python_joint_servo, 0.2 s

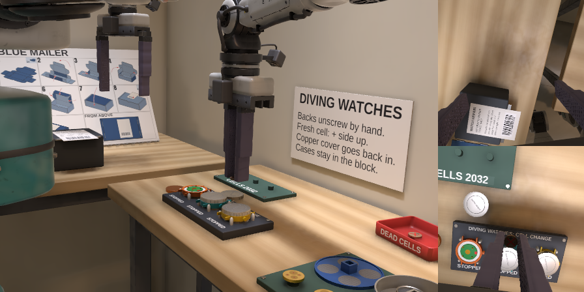R joints 97 39 -103 105 -87 80 -94, 445 -158 70, 1 0 -100, -34 -94 -1, 19. L joints 101 40 -90 83 97 -98 43, 526 234 180, 0 0 -100, 0 -100 0, 128. Torso joints 345. Base. Camera -191 -619 277, 77 61 -20, 62 -78 3
right.servo_j([1.695, 0.676, -1.793, 1.836, -1.518, 1.401, -1.649])
right.gripper.move(0.019)
left.servo_j([1.758, 0.692, -1.571, 1.441, 1.700, -1.707, 0.759])
left.gripper.move(0.128)
torso.move(0.345)
base.move(0.000, 0.000, 0.000)

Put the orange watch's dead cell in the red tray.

right.servo_j([1.698, 0.790, -1.794, 1.811, -1.517, 1.424, -1.765])
right.gripper.move(0.018)
